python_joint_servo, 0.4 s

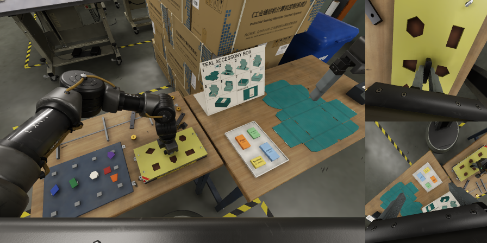R joints -14 141 27 128 -58 39 158, 384 -362 484, 0 0 -100, 0 100 0, 110. L joints 75 6 -114 86 -64 -13 -74, 456 60 44, 0 0 -100, -91 -41 0, 14. Torso joints 865. Base. Head 0 54. Camera 123 0 743, 58 0 -81, 0 -100 0
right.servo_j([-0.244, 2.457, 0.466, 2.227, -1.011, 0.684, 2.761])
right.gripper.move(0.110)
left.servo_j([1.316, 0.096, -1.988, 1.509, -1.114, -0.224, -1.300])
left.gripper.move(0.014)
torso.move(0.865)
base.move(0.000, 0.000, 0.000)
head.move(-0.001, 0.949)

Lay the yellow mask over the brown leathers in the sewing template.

left.servo_j([1.304, 0.093, -1.994, 1.492, -1.103, -0.227, -1.312])
left.gripper.move(0.029)
